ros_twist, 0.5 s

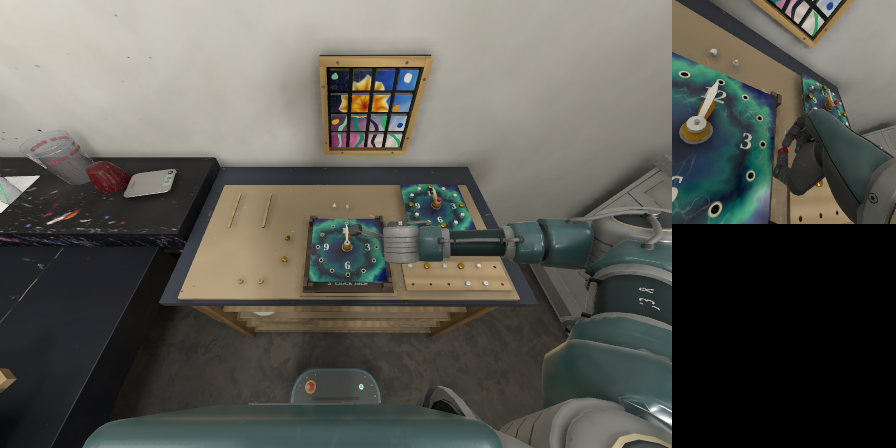R 462 -158 869, 0 0 -100, 94 -35 0, 2, tips 18 34 106, 18 58 108, 7 45 63, -10 42 56, -22 42 51. Base. Head 0 54. Camera 126 -5 1455, 59 0 -81, 0 -100 0

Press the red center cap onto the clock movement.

twist: {linear: {x: 0.016, y: 0.184, z: 0.047}, angular: {x: 0.00, y: 0.00, z: 0.14}}
gripper: {position: 0.001}
thumb: {thumb_x: 0.000, thumb_y: 0.000, thumb_z: 0.000}
index: {index_x: 0.000, index_y: 0.000, index_z: 0.000}
middle: {middle_x: 0.000, middle_y: 0.000, middle_z: 0.000}
ring: {ring_x: 0.000, ring_y: 0.000, ring_z: 0.000}
little: {little_x: 0.000, little_y: 0.000, little_z: 0.000}
cmd_vel: {linear: {x: 0.000, y: 0.000}, angular: {z: 0.000}}
head: {pan: 0.00, tilt: 0.00}
